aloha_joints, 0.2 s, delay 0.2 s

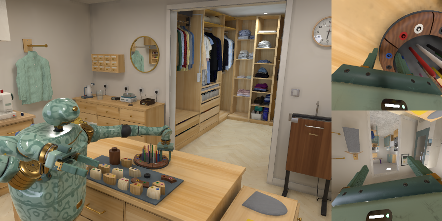R joints 53 141 -21 143 83 -22 57, 401 -354 1296, 96 6 -29, -12 97 -21, 110. L joints 74 64 -65 46 -132 102 -144, 484 636 896, 0 1 -100, -100 5 0, 49. Torso joints 311. Base. Camera 768 -1069 1671, -16 96 -23, 99 17 1
[1.295, 1.112, -1.140, 0.799, -2.304, 1.784, -2.521, 0.45, 0.928, 2.454, -0.362, 2.501, 1.444, -0.380, 0.987, 1.00, 0.311, 0.000, 0.000, 0.000]

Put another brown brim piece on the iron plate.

[1.510, 1.162, -1.223, 0.865, -2.414, 2.008, -2.604, 0.45, 0.928, 2.454, -0.362, 2.501, 1.443, -0.380, 0.987, 1.00, 0.311, 0.000, 0.000, 0.000]
